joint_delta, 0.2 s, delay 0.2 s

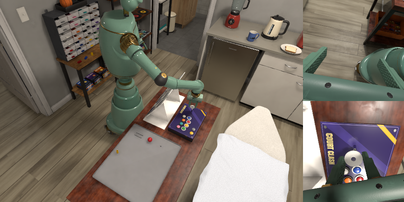R joints 57 49 -67 61 -133 86 98, 506 -444 838, 0 0 -100, 91 -40 0, 37. L joints -67 47 25 128 88 -35 -43, 209 352 867, 49 -42 -77, -65 -76 0, 110. Torso joints 391. Base. Camera 7 -1426 1930, 12 70 -71, 99 -14 3

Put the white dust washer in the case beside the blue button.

R502479499469500492492490 L500499500501500500500500 B500500500
